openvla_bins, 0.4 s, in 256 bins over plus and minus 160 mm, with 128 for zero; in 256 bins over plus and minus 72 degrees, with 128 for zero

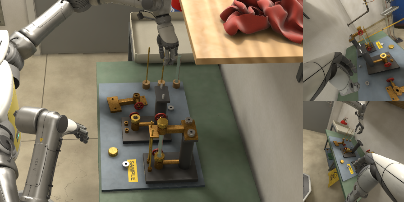R -279 145 1544, -5 73 68, 70 -46 54, 104, tips 9 -10 133, 25 112 135, 7 113 135, -11 113 131. L 53 -171 1963, -5 73 68, -43 -63 65, 29, tips 15 -28 134, 25 -73 136, 7 -73 136, -11 -44 71. Base. Camera 1472, 5 -73 -68

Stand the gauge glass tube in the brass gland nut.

128 128 128 128 128 128 255 128 128 128 128 128 128 128 128 128 128 128 128 169 85 180 128 119 120 73 128 128 128 128 128 128 128 128 128 128 128 128 128 128 128
